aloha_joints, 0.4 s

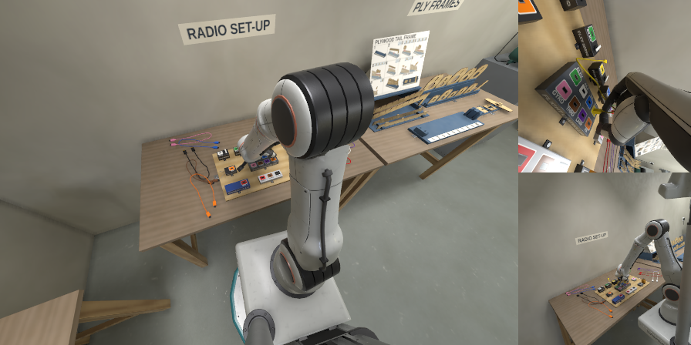R joints -9 14 132 86 -41 -88, 589 -83 55, 7 -67 -74, 99 11 0, 0, tips 25 54 155, 26 78 157, 9 63 91, -14 60 81, -31 58 73. Torso joints 508. Base. Camera 12 139 714, 57 -14 -81, -25 -97 0
[-0.152, 0.236, 2.309, 1.508, -0.719, -1.542, 0.00, 0.025, 0.054, 0.155, 0.026, 0.078, 0.157, 0.009, 0.063, 0.091, -0.014, 0.060, 0.081, -0.031, 0.058, 0.073, 0.508, 0.000, 0.000, 0.000]

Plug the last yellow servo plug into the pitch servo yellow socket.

[-0.190, 0.218, 2.303, 1.583, -0.736, -1.584, 0.06, 0.025, 0.045, 0.155, 0.025, 0.088, 0.156, 0.009, 0.063, 0.100, -0.014, 0.058, 0.091, -0.030, 0.056, 0.082, 0.508, 0.000, 0.000, 0.000]
